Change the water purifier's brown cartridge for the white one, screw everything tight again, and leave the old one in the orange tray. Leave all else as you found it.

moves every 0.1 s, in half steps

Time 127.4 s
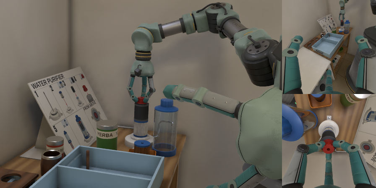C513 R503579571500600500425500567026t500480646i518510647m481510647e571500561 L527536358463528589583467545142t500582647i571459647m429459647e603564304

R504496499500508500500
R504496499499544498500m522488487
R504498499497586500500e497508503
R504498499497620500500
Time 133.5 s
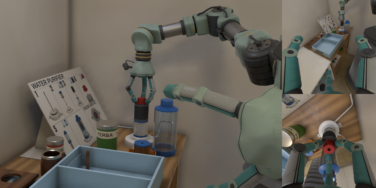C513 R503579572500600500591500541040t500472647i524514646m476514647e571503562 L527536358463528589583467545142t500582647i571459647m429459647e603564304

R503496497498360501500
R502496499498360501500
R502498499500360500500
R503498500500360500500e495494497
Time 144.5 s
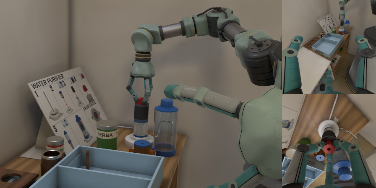C513 R504579571501600500597499477026t500481645i520509646m483513646e571504562 L527536358463528589583467545142t500582647i571459647m429459647e603564304

R500496500503598503500
R501496502501598504500
R501496502500600503500
R503496503501600502500e503512503
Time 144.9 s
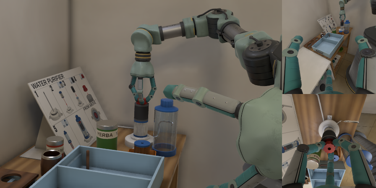C513 R503579571501600500572499430027t500481645i522507646m486516646e571505562 L527536358463528589583467545142t500582647i571459647m429459647e603564304

R503496503501596502500
R504496502501580502500
R505496503501560502500
R504496499500478500500
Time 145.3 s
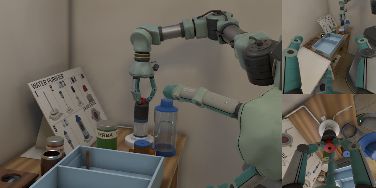C513 R503579571501600500533500406027t500480646i525505646m488516645e572507563 L527536358463528589583467545142t500582647i571459647m429459647e603564304

hold
hold
hold
R503498500
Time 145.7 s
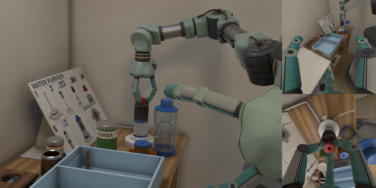C513 R503579571501600499549499413026t500481646i522508647m484514646e571506562 L527536358463528589583467545142t500582647i571459647m429459647e603564304

R503498500503498500500t500520489i470487481m524482482
R503498500503494500500t500508495i483494491m511490492
R503498500501492502500t500494500i499503499m495499499
R503498500500490500500t500489501i505507500m489502501
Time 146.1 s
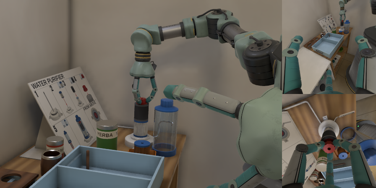C513 R503580571501600500551499414029t500478645i521509646m482513645e571506562 L527536358463528589583467545142t500582647i571459647m429459647e603564304

R503482500500490500500t500488502i506508501m489502502
R503458497500486500500t500484501i513510501m485507501
R509432492501466502500t500490500i510507500e511472494
R520414484501430502500t500494500i506504500e524460491
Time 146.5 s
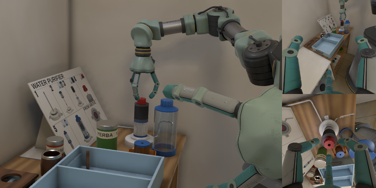C513 R503573571501600500561500421060t500462646i533519647m467519646e572503562 L527536359463528589583467545142t500582647i571459647m429459647e603564304

R537414472500398503500m498502500e538454490
R551422458498380501500e551450487
R563438448498374501500e561452486
R571452439500372500500e568458485
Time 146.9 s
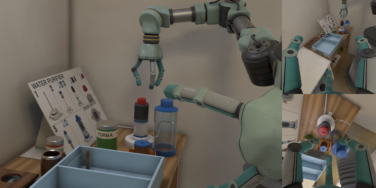C513 R511561564500600500597500474062t500461647i533520647m466520647e580496560 L527536358463528589583467545142t500582647i571459647m429459647e603564304

R577466437500372500500e571466486
R579480435500372500500e571476486
R570498443497384500500e561488489
R553520457497404500500e542502497
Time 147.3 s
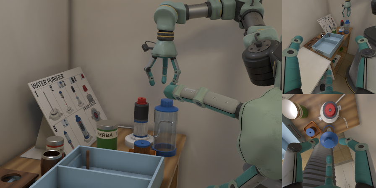C513 R523559554499600500591500542062t500461647i533520647m466520647e592491558 L527536358463528589583467545142t500582647i571459647m429459647e603564304

R532530473497434500500
R515524487500464500500
hold
hold
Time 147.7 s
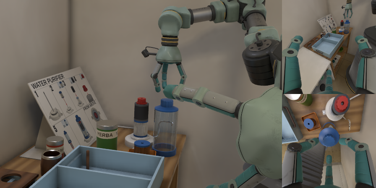C513 R525563552500600500579500561062t500461647i533520647m466520647e595492558 L527536358463528589583467545142t500582647i571459647m429459647e603564304

hold
hold
R504524499
R504552499
R503572500
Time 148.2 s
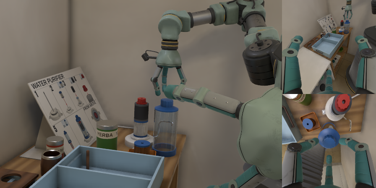C513 R526568552500600500579500561062t500461647i533520647m467520647e595493558 L527536358463528589583467545142t500582647i571459647m429459647e603564304

R502570499t500504500i496498500m503498500
R502548499t500512500i490494500m510494500
R503524497500502500500t500512500i490494500m510494500
R504504499500504500500t500511500i490494500m510494500
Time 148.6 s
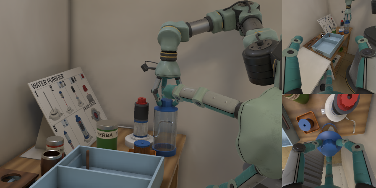C513 R525576552500600500580500560043t500472647i525515647m474516647e593498560 L527536359463528589583467545142t500582647i571459647m429459647e603564304

Rt500501499i498498499m502498499
R503496500500504500500t500508495i487493493m513492493
Rt500514493i481489489m520488489
Rt500516493i480489489m521488489
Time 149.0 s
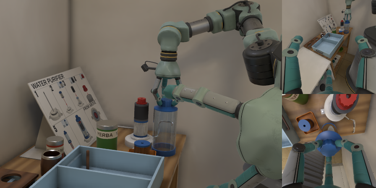C513 R525576552500600500581500559040t500472646i523513645m475514646e593498560 L527536358463528589583467545142t500582647i571459647m429459647e603564304

Rt500519492i477488488m524487488
Rt500521490i475486486m527486485
Rt500522490i473486485m528485484
Rm528484484
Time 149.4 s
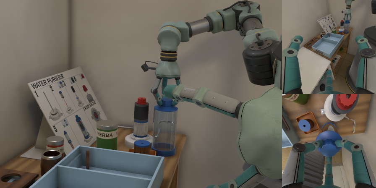C513 R525576552500600500581500559039t500473645i523513645m475514646e593498560 L527536358463528589583467545142t500582647i571459647m429459647e603564304

Ri473485484
R503484500
R503460500500494500500e506488495
R503424500500482500500e510468487
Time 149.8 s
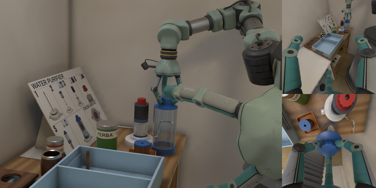C513 R525573552500600500580500560039t500473645i523513645m475514646e593497560 L527536359463528589583467545142t500582647i571459647m429459647e603564304

R504392499500466500500e511450478
R503368497500454500500e510434471
R502358499500446500500
R497358503500444500500
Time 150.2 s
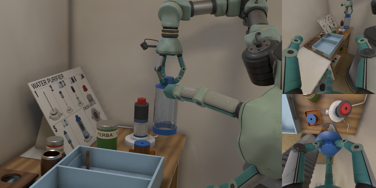C513 R525553552500600500563500578039t500473645i523513645m475514646e596488556 L527536358463528589583467545142t500582647i571459647m429459647e603564304

R488360510500442500500e488448473
R478364521500442500500e472466484
R464370532498442501500e455466486
R452382545498442501500e434452476
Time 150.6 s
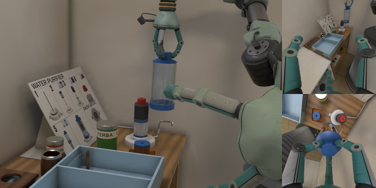C513 R521531556500600500535500594039t500473645i523513645m475514646e593480552 L527536358463528589583467545142t500582647i571459647m429459647e603564304

R436396558500442500500e412444469
R428418564500444500500
R424444568500448500500
R433484560501452502500
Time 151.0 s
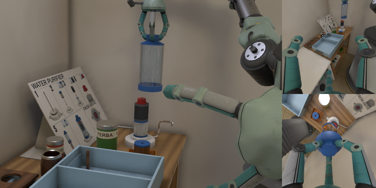C513 R509519566500600499505501600039t500473645i523513645m475514646e578472547 L527536358463528589583467545142t500582647i571459647m429459647e603564304

R450528549501454502500
R471572531501454502500
R488604517501450502500
R499622506501446502500
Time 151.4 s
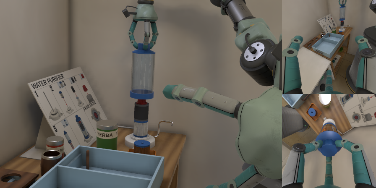C513 R503531572500600499478501598039t500473645i523513645m475514646e570477550 L527536359463528589583467545142t500582647i571459647m429459647e603564304

R503630500501442502500
R503632497500442500500
R502634496500444500500
R502622496500452500500
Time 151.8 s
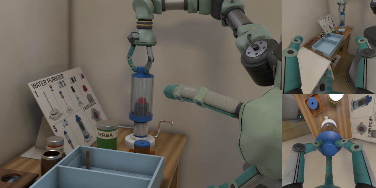C513 R503553572500600499448501586039t500473645i523513645m475514646e572488556 L527536358463528589583467545142t500582647i571459647m429459647e603564304

R503604497500464500500
R504578499501478502500i473486484m528484483
R504554499
R504534499
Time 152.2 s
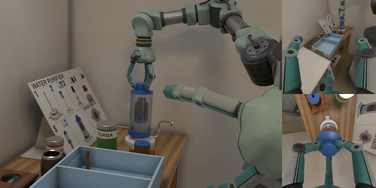C513 R503567572500600500438500578039t500473645i523513645m475514645e572495559 L527536359463528589583467545142t500582647i571459647m429459647e603564304

hold
R503504497500500500500
hold
hold
hold
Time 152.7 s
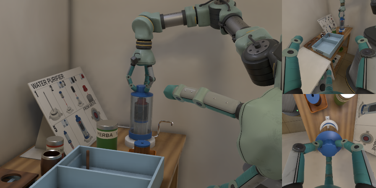C513 R503568571500600500438500578039t500473645i523513645m475514645e572497560 L527536358463528589583467545142t500582647i571459647m429459647e603564304

R501496502500546500500e497508503
R501496502500592500500
R503496503500632500500
R503498503500646500500e500512503
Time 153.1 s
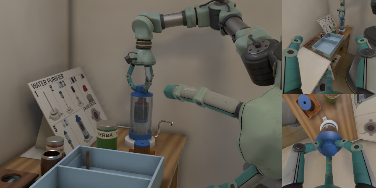C513 R503568571500600499471501596039t500473645i523513645m475514645e572497560 L527536358463528589583467545142t500582647i571459647m429459647e603564304

R503498503500650500500
R504498502501650502500
R504496502501650502500e501512504
R504496502500648500500
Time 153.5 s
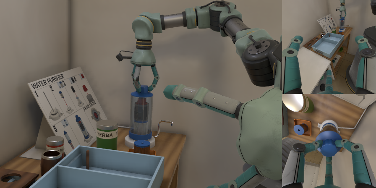C513 R503568572500600500551501586039t500473645i523513645m475514645e573499560 L527536358463528589583467545142t500582647i571459647m429459647e603564304

R504498502500650500500
R504498502500650500500e499516506
R506496501502650499500
R506496501500648500500i473487485
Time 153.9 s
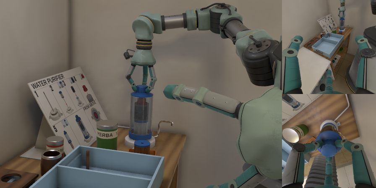C513 R503569572500600500598500520039t500473645i523513645m475514645e573501561 L527536358463528589583467545142t500582647i571459647m429459647e603564304

R506498501500648500500e499518506
R504498499500648500500
R504498499500650500500
R504496499500650500500
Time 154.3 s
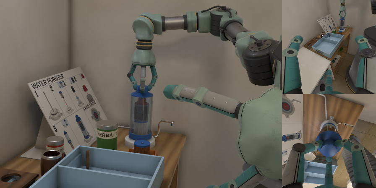C513 R504569572500600500581500441039t500473645i523513645m475514645e574504562 L527536358463528589583467545142t500582647i571459647m429459647e603564304

R504496499500650500500e494520505
R503498497500648500500
R503498497500648500500
R503498497500648500500
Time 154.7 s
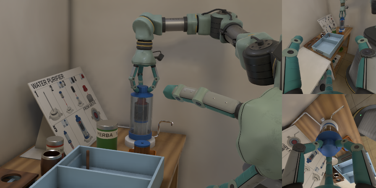C513 R504569572500600500511500401039t500473645i523513645m475514645e574507563 L527536358463528589583467545142t500582647i571459647m429459647e603564304

R502498499500650500500e491526505
R502498499500650500500
R502498499500650500500
R502498499500648500500
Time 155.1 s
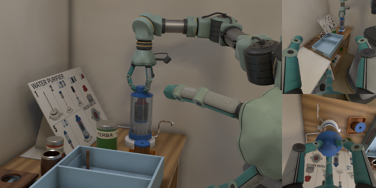C513 R504569571500600500433500425039t500473645i523513645m476514645e574510564 L527536358463528589583467545142t500582647i571459647m429459647e603564304

R500498500500648500500e495528504
R500498500500648500500
R500498500500650500500
R500498500500642500500t500516493i478490490m521487489
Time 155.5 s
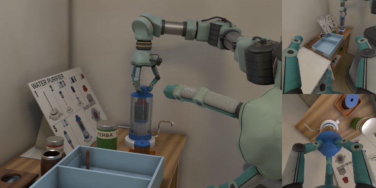C513 R504569571501600500400501499039t500473645i523513645m476514645e573514564 L527536358463528589583467545142t500582647i571459647m429459647e603564304

R501498502500604500500t500506498i492497497m508495497
R501498502501560502500t500499500i501500500m500501500
Rt500498500i502501500m499501500
Rt500498500i502502500m497502500
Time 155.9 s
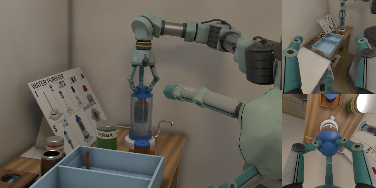C513 R503569571501600500410500544043t500470646i526513645m475515645e573516565 L527536358463528589583467545142t500582647i571459647m429459647e603564304

Rt500497500i502503500m496502500
hold
Rm499501500
Rt500499500i502501500m499500500
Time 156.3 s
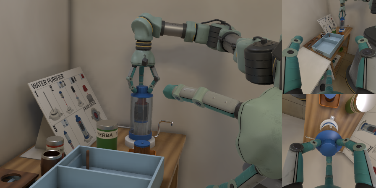C513 R503569572500600500410500544049t500468646i528515645m471517645e573516565 L527536358463528589583467545142t500582647i571459647m429459647e603564304

R504496499500476500500t500498501i502502501m499500501e497502500
R504496499500434500500t500497501i503502501m498501501
R504496499500392500500
R502496499500368500500e497478497
